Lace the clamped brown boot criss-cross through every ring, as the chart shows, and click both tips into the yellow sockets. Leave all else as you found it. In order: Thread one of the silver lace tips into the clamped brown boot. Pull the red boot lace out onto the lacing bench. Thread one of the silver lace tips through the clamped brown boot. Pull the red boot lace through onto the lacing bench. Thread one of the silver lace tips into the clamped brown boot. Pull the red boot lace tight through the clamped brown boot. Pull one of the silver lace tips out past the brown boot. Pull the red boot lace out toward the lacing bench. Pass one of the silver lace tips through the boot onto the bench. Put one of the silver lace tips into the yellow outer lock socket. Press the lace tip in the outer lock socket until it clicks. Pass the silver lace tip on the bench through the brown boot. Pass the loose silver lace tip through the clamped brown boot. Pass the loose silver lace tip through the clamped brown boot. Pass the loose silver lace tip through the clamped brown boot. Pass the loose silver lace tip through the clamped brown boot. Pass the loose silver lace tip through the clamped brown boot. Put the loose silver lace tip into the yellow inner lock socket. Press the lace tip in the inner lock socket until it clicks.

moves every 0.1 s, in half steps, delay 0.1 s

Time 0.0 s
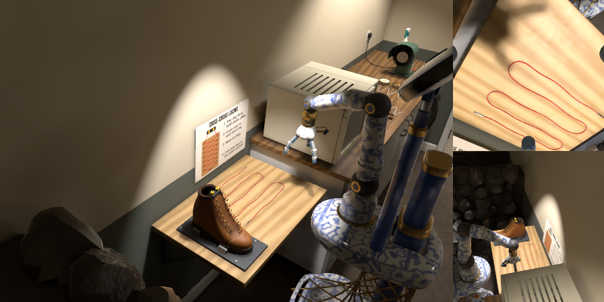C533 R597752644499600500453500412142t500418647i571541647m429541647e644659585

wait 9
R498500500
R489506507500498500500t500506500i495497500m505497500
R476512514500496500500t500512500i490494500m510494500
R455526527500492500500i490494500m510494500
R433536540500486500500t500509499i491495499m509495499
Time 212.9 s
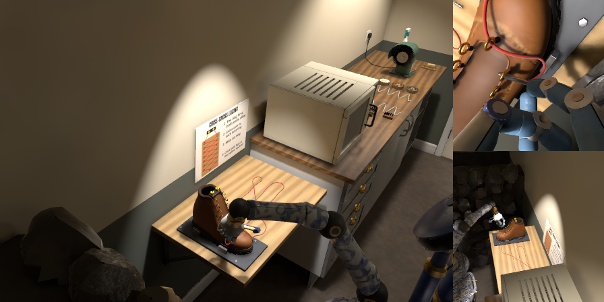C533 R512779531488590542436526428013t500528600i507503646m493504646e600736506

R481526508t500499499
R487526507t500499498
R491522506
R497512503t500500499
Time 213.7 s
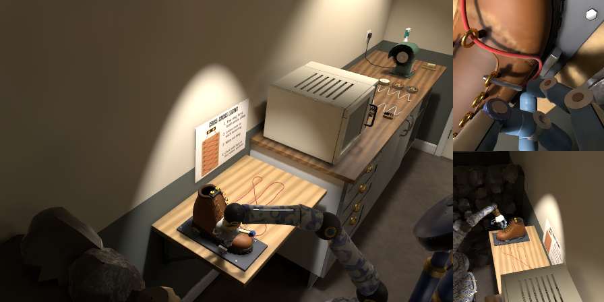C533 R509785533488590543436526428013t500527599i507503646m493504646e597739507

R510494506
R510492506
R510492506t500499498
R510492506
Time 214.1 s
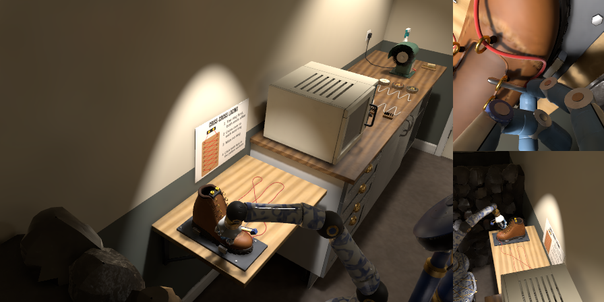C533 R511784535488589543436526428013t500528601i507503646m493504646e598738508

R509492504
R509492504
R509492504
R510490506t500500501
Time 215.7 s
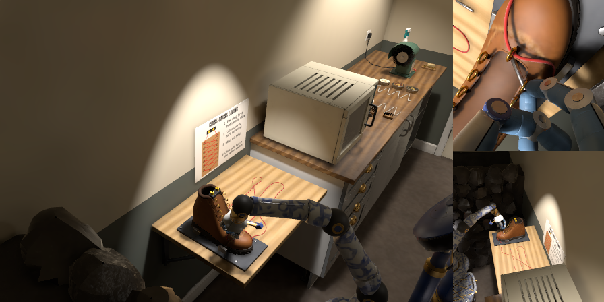C533 R515779537488590542436525427012t500527599i507503646m493504646e603735508

R508492506473488517500t500501502
R512494509462484523500
R515494513454480531500t500499499
R515496513449476537500t500499498
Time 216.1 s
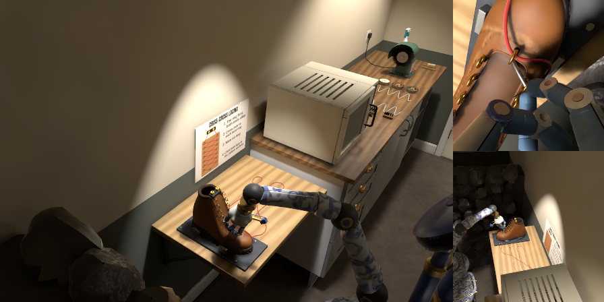C533 R517777537473594521441502419013t500528601i507503646m493504646e611731512

R515496513453478536500m502499499e567488540
R513496511462482529500m503499498
R508496508472488521500m502499499
R503498505483492514500
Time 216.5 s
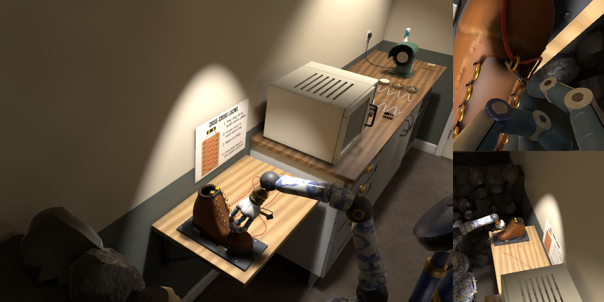C533 R519776539452587489457466417012t500527598i507503646m493503646e625728519

R502500501492496508500t500500501
R502500500497498503500t500501502
Rt500501502
hold
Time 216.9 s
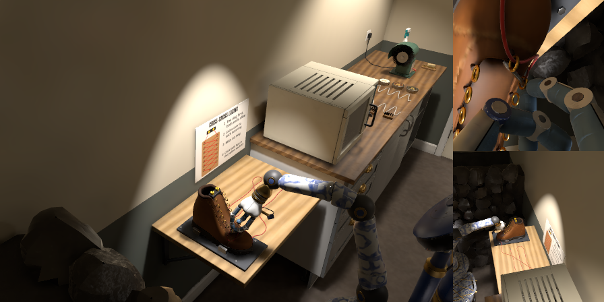C533 R519776539448584483461459418013t500528600i507503646m493503646e627728521

Rt500499498i505504500m495504500
hold
Ri505504500m494504500
Ri504503501m496502501
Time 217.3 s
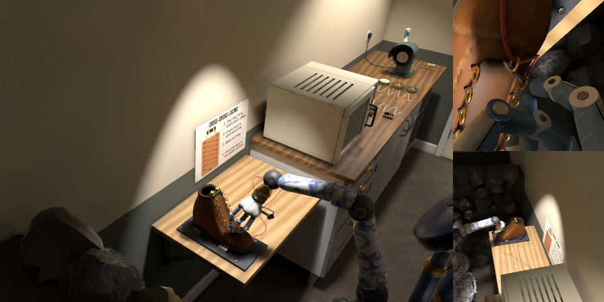C533 R519776539448584483461459418018t500527598i510506646m490506646e627728521

hold
Rt500500501
Rt500501501
Rt500501502
Rt500501502
Rt500501502
Rt500500502
hold
Rt500500501
hold
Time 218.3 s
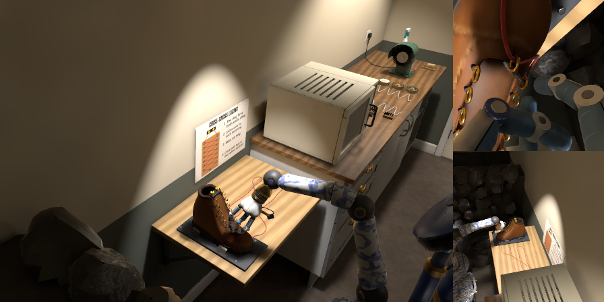C533 R519776539448584483461459418023t500528602i513508647m487508647e627728521

R500502502500506502500
R502504501501514504500t500500499
R506506501503526505500
R506508501504536509500t500500501
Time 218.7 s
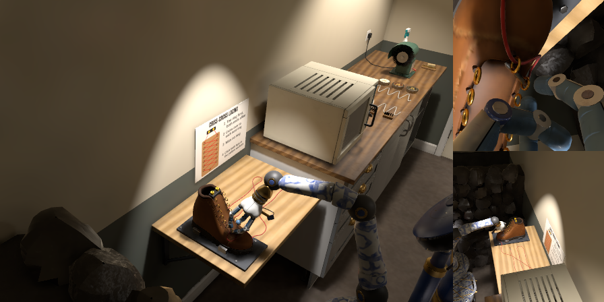C533 R519777539447583485457459420023t500528602i513508647m487508647e628727519

R506510501505540511500t500500501
R507512503503538514500
R505514503503528512500
R501514504502518508500
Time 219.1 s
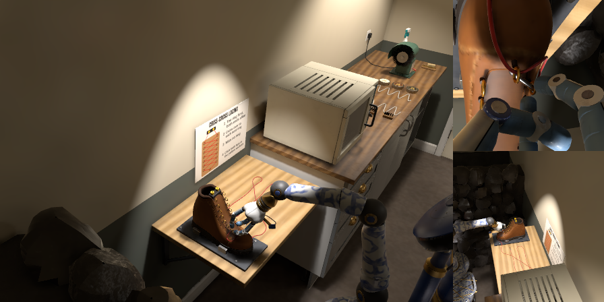C533 R520779540439579502441456432023t500528603i513508647m487508647e634723508

R495516505
R493516506500504500500t500500499
R495510503
R499506502500500500500
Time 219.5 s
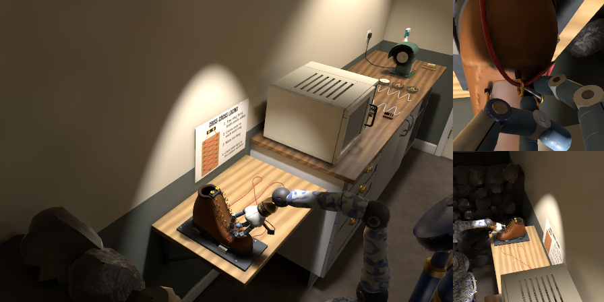C533 R520782541437577508437455437023t500528602i513508646m487508647e634722506

Rt500500501
Rt500500501
R497504503
R493506504t500500499
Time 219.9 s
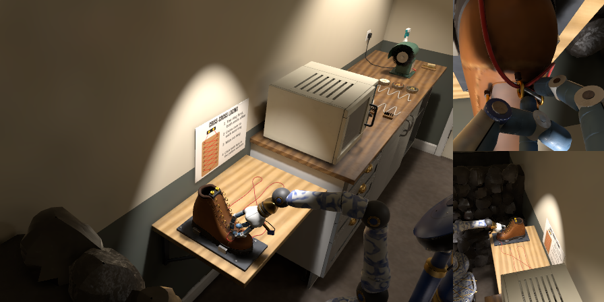C533 R520782541436577508437454437023t500528603i512508646m487508647e634722506

R490506502
hold
R495508503
Rt500500501
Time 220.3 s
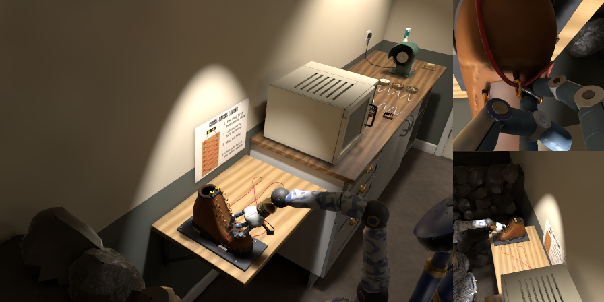C533 R519782541436577508437454437023t500528602i511508645m487508647e634723507

Ri501500501
hold
R497506503t500500498
Rt500499497
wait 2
R497504505499498494500t500500501
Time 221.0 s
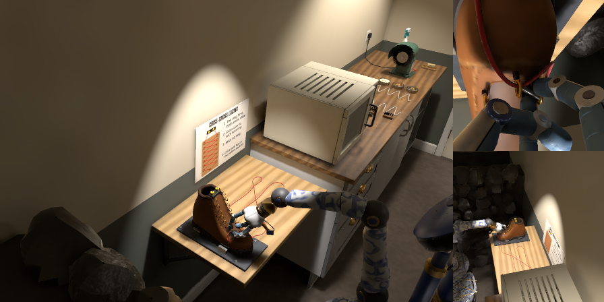C533 R519782541436577508437454437022t500528600i511508645m487508647e634723507

R497504505496492491500
R496502507493488487500t500501502
R496502507492484483500t500501502
R497502507490482482500
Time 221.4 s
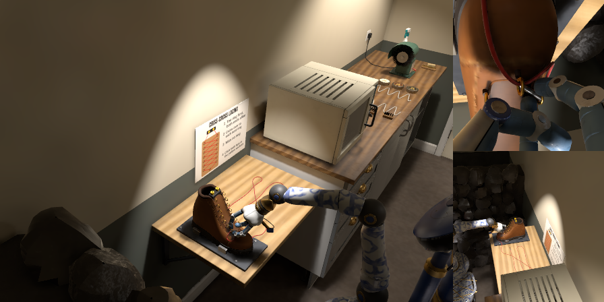C533 R519782541440580503438456435022t500528601i512509646m487508646e632724511

R497504507490484484500t500500498m497500501
R497506505493490489500t500499498i500500501m496499502
R498506500497494495500t500499498i501500500m494498502
R498508500m492497503
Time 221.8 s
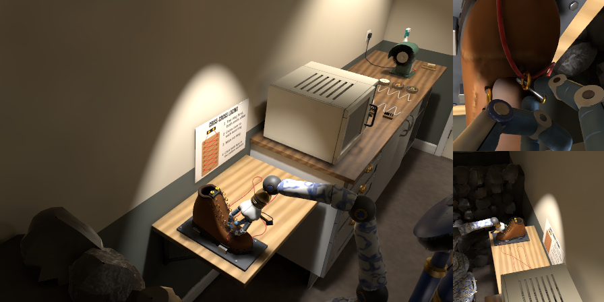C533 R519781542449586492440458432023t500528601i513508646m489509646e627727518

Rm492496503
Rt500500501m492496503
Rm493497502
R499508502t500501502
R498508500502504501500
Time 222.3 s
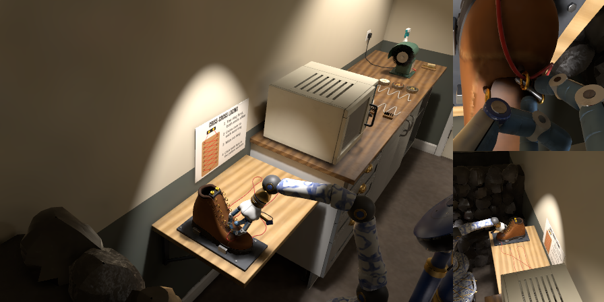C533 R519781542449586492441458431023t500528601i514508646m488508646e627727519

R500508500505506505500
R500508498508508508500
R500508498508508508500t500500499
R500506500505506505500t500499499
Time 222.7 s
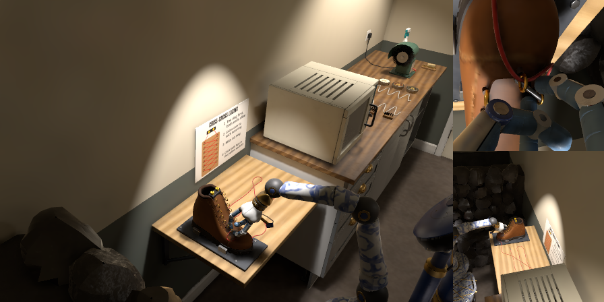C533 R519782541444583498440458432024t500529602i514508646m487507646e629726515

hold
Ri501500501m494497502
Rt500500501
Ri495497500m503494500
hold
Ri495496500
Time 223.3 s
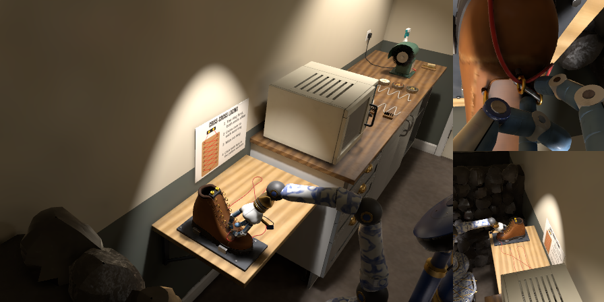C533 R519782541443582500440458432023t500528602i513508646m487507646e630725513

Ri495496500
Rm502495500
Rt500500499i496495500
hold
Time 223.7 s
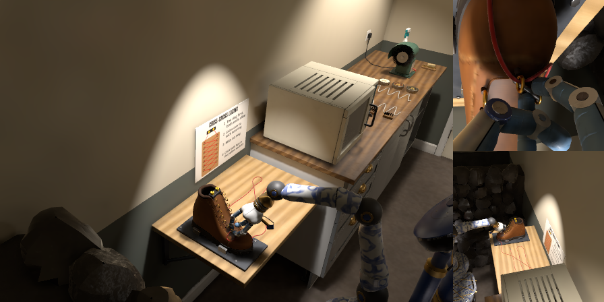C533 R519781541443582499440458432018t500528602i510506647m489503647e630725513

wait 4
R497508505
hold
hold
Rt500500499i501500499m509501497
Rm513502494
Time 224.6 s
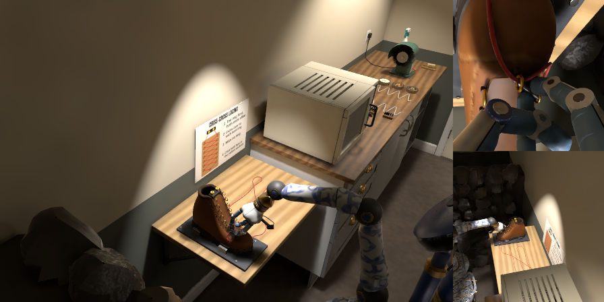C533 R519781541443582499440458432017t500528601i509506648m489502647e630725513

Rm515502494
R499506502t500500501m516501493
Rm514500493
Rt500499498i499498499m514499493
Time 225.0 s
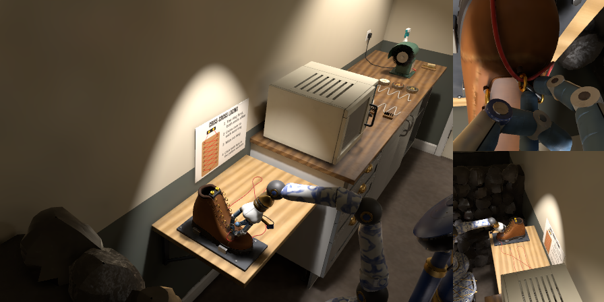C533 R519781542443582500439458433017t500528600i512508648m494504646e630725513

Rt500499498i499499499m512498493
Rt500499498i499499499m511497494
Ri500499499m510496494
Rm509496495
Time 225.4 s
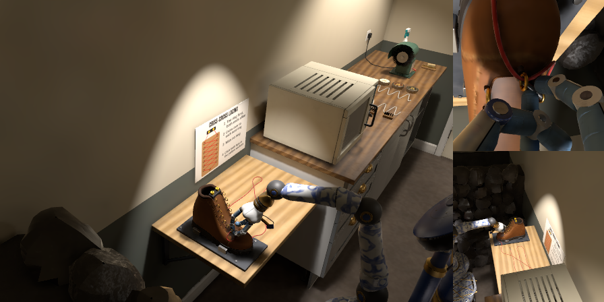C533 R519781542443582500439458433016t500527599i513508648m496504645e630725513

Ri500500499m508495496
Rt500501501m507495496
Rm506495497
Rt500501502i501500499m506496497
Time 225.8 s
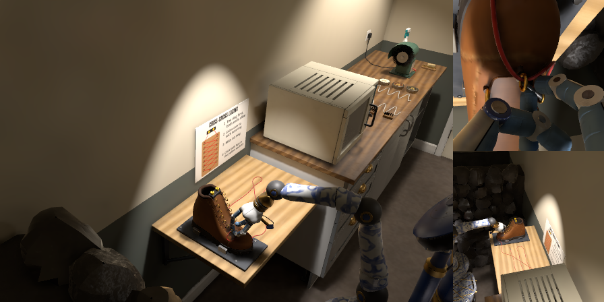C533 R519781542443582500439458433016t500527599i513508647m495503645e630725513

R500504500m506497497
R499502502t500499499m505498498
Rt500499498m505499498
Rm503500499
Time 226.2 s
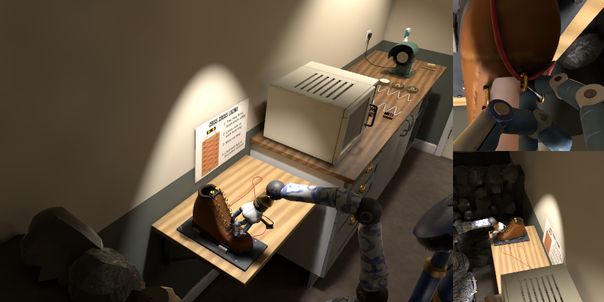C533 R519781542443582500439458433017t500528600i514508646m496502645e630725513

R500504500i500500499m501501499
Rm500502500
Ri495497500m498502500
Rt500501501m497502501
Ri494498500m496501502
Rt500501502i494498500m496500502
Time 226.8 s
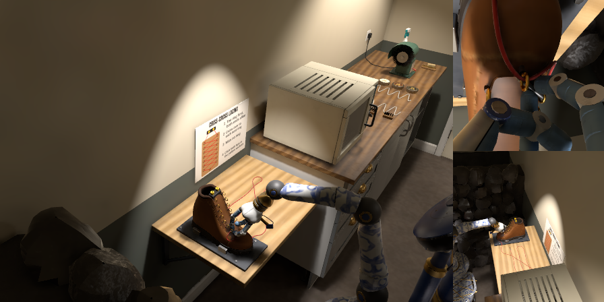C533 R519781542443582500439458433017t500527599i513507646m495504645e630725513

Ri494498500m499499502
Rt500499499i494498500m501499501
Ri494498500m504499500
Rt500499498i494497500m505499499
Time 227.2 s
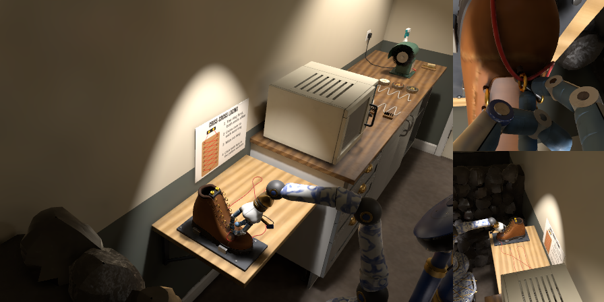C533 R519781542443582500439458432016t500528600i511506647m493503646e630725513

Ri493497499m507499498
Ri495498499m508500496
Rt500500501m507501496
Rm504503497
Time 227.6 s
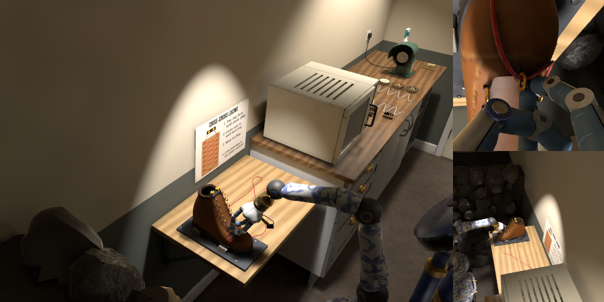C533 R519781541443582499439458432014t500527598i510505649m494502647e630725513

Rt500501502m502504498
Rt500501502m502504498
Ri497499499
Rt500500498m503503499
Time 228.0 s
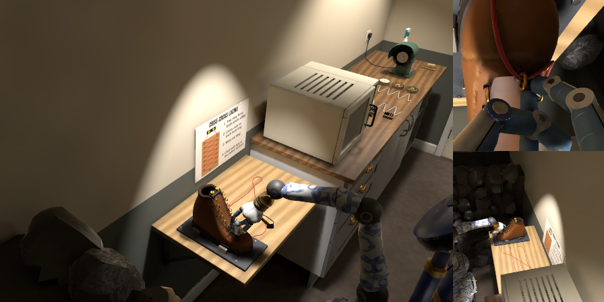C533 R519781542443582499439458432015t500528600i510506649m494504645e630725513

Rt500499498m503501500
Rm504500501
R497504503t500500501m504498501
R499502502m504497501
